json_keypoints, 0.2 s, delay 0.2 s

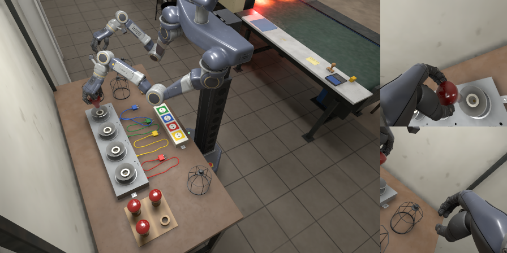R 452 -429 278, 34 5 -94, 93 14 34, 20, tips 15 29 124, 24 65 126, 7 64 125, -10 40 66, -21 39 59. L 579 -120 212, 0 0 -100, -95 -32 0, 51, tips 15 -14 124, 23 -80 125, 7 -79 125, -10 -43 56, -22 -41 51. Base. Camera 610 877 1117, -34 -52 -78, -88 48 6
{"right": {"points": [411.1, -435.4, 390.4, 433.0, -432.0, 270.8, 470.5, -426.4, 284.6], "thumb": [14.8, 29.2, 124.0], "index": [23.8, 64.8, 125.9], "middle": [6.5, 64.3, 125.3], "ring": [-9.9, 40.4, 65.9], "little": [-21.1, 39.1, 59.4]}, "left": {"points": [579.3, -120.8, 332.4, 545.5, -131.6, 212.4, 612.4, -109.1, 212.3], "thumb": [14.8, -13.7, 124.1], "index": [23.0, -79.7, 125.0], "middle": [6.6, -78.9, 124.9], "ring": [-9.8, -42.9, 55.6], "little": [-21.7, -41.3, 50.7]}, "base": [0.0, 0.0, 0.000]}

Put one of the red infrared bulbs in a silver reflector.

{"right": {"points": [411.2, -435.0, 390.5, 432.9, -431.6, 270.8, 470.8, -425.9, 284.8], "thumb": [15.6, 29.2, 124.0], "index": [23.8, 64.9, 125.9], "middle": [6.5, 64.4, 125.3], "ring": [-9.9, 40.4, 65.3], "little": [-20.8, 39.1, 59.5]}, "left": {"points": [577.0, -144.6, 293.9, 550.3, -153.7, 174.0, 603.2, -136.1, 173.8], "thumb": [15.4, -31.6, 121.3], "index": [21.7, -70.7, 124.1], "middle": [6.9, -69.8, 122.9], "ring": [-10.0, -43.1, 55.2], "little": [-21.0, -40.4, 51.6]}}
